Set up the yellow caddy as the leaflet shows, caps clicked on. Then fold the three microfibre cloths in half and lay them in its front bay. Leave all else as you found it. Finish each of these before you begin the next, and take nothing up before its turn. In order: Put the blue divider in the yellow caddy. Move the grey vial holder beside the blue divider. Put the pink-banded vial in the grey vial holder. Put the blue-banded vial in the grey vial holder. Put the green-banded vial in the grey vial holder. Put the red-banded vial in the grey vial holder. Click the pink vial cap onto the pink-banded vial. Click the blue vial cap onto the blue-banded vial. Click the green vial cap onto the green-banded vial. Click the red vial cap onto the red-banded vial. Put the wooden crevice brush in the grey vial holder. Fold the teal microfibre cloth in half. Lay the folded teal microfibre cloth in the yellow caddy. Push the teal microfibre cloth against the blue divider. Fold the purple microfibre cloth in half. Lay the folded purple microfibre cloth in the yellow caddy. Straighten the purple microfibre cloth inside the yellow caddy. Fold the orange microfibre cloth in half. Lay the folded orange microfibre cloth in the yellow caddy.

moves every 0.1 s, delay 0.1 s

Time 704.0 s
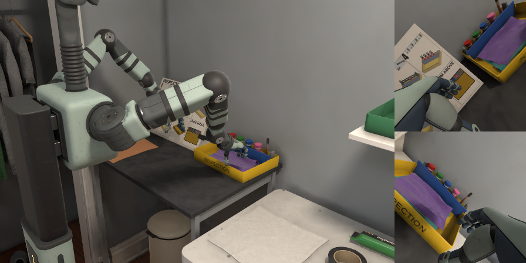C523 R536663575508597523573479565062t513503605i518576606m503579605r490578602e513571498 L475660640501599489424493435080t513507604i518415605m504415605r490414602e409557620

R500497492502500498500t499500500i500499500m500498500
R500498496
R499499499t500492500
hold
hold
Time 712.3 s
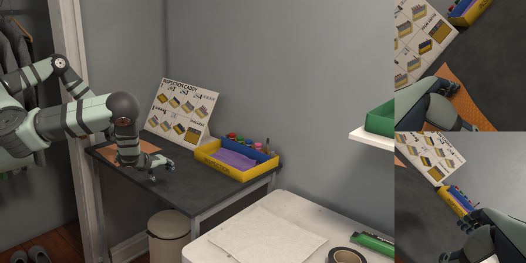C523 R467667553519592534569463563055t512506605i518573605m503573605r490574602e452579475 L420688621501599488427493432081t512511603i518411604m503410605r490410602e362579608

L505500489500500500500
L506500489
L506501489m501502501
L505501490
L505500489499500500500
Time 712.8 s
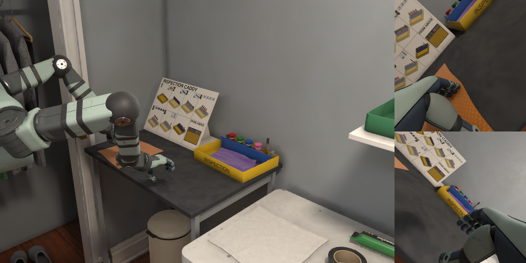C523 R467667553519592534569463563055t512506605i518573605m503573605r490574602e452579475 L423688616501599489427493432081t512511603i518411604m503410605r490410602e365579605

L506500489
L506501489
L506500489499500500500
L506500488m502502500
L506500489
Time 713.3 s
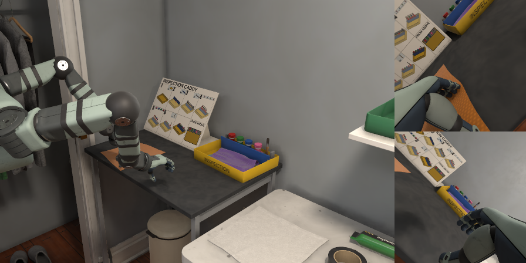C523 R467667553519592534569463563055t512506605i518573605m503573605r490574602e452579475 L427688610501599488427493432081t512511603i518411604m503410606r490410602e368580602

L505500489500500501500
L505500490
L506500490499499500500
L506500489m501501500
L505500490
